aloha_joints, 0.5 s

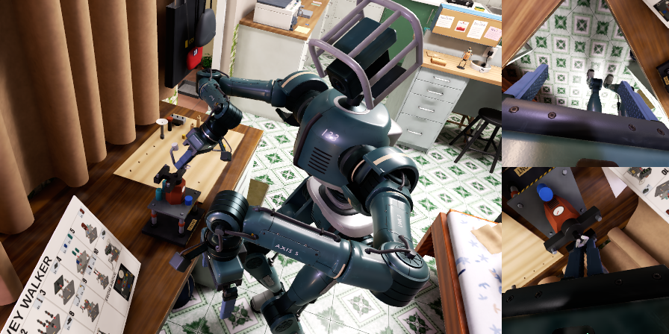R joints 83 37 -77 125 53 -101 -48, 466 -122 256, 59 -8 -80, 66 63 42, 6. L joints 106 53 -95 89 99 -98 36, 496 309 292, 0 0 -100, 0 -100 0, 110. Torso joints 373. Base. Camera 672 685 930, -37 -69 -62, -92 37 15
[1.852, 0.932, -1.652, 1.549, 1.735, -1.719, 0.623, 1.00, 1.440, 0.645, -1.344, 2.176, 0.918, -1.763, -0.830, 0.06, 0.373, 0.000, 0.000, 0.000]

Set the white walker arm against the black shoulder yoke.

[1.851, 0.933, -1.652, 1.549, 1.736, -1.719, 0.623, 1.00, 1.368, 0.439, -1.541, 2.003, 0.557, -1.666, -0.785, 0.00, 0.373, 0.000, 0.000, 0.000]
